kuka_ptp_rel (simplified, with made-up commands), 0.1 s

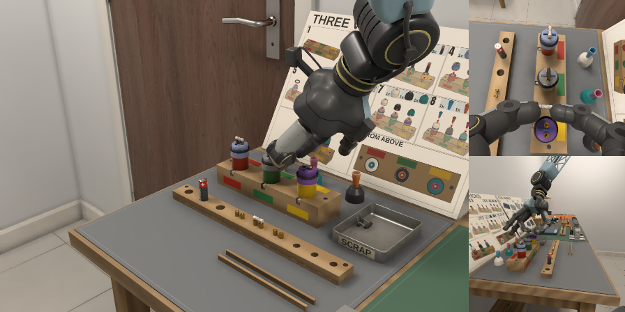R joints 24 44 31 110 25 36 -28, 675 158 96, -3 58 -82, 99 11 3, 10, tips 0 -20 158, 30 106 171, 0 14 160, -30 105 171. Torso joints 498. Camera 145 -393 448, 54 73 -42, 79 -61 -3

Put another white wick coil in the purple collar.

PTP_REL {A1 0.44, A2 0.48, A3 0.31, A4 -0.22, A5 0.15, A6 0.21, A7 -0.41}
GRIP(0.0)
